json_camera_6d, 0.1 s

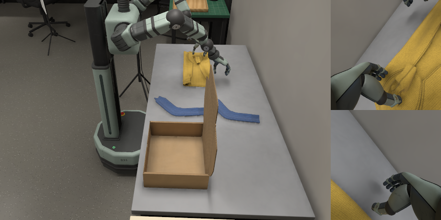R 325 -224 1650, 0 78 63, 100 2 -3, 50, tips 12 8 104, 18 71 105, 4 71 105, -11 71 102. L 223 -373 1860, -14 77 63, -99 -13 -6, 60, tips 13 -3 105, 17 -75 105, 4 -75 106, -11 -76 102. Base. Camera 1702, 0 -78 -63
{"right": {"position": [0.325, -0.224, 1.650], "rotation": [0.035, -0.626, 0.779, 0.999, 0.020, -0.028], "gripper": 0.050, "thumb": [0.012, 0.008, 0.104], "index": [0.018, 0.071, 0.105], "middle": [0.004, 0.071, 0.105], "ring": [-0.011, 0.071, 0.102]}, "left": {"position": [0.223, -0.373, 1.860], "rotation": [-0.037, 0.628, -0.777, -0.989, -0.133, -0.061], "gripper": 0.060, "thumb": [0.013, -0.003, 0.105], "index": [0.017, -0.075, 0.105], "middle": [0.004, -0.075, 0.106], "ring": [-0.011, -0.076, 0.102]}, "base": [0.000, 0.000, 0.000]}

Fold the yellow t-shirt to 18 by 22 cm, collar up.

{"right": {"position": [0.319, -0.224, 1.649], "rotation": [0.043, -0.626, 0.779, 0.999, 0.033, -0.029], "gripper": 0.053, "thumb": [0.012, 0.005, 0.104], "index": [0.018, 0.074, 0.105], "middle": [0.004, 0.074, 0.105], "ring": [-0.011, 0.074, 0.102]}, "left": {"position": [0.223, -0.372, 1.859], "rotation": [-0.037, 0.628, -0.777, -0.988, -0.141, -0.067], "gripper": 0.060, "thumb": [0.013, -0.003, 0.105], "index": [0.017, -0.075, 0.105], "middle": [0.004, -0.075, 0.106], "ring": [-0.010, -0.076, 0.102]}, "base": [0.000, 0.000, 0.000]}
